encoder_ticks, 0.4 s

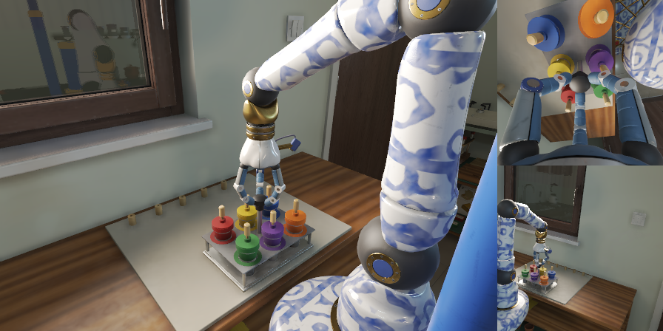R joints -6 -4 -6 124 0 60 -136, 371 1 163, 0 0 -100, -72 69 0, 28, tips 0 -23 146, 19 11 146, -18 11 145. Torso joints 430. Base. Camera -76 410 522, 69 -59 -42, -65 -76 0
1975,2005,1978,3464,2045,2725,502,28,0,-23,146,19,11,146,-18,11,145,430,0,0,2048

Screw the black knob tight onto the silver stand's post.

2001,2004,2003,3464,2049,2728,1083,13,0,-6,138,-2,-2,133,2,-1,133,430,0,0,2048
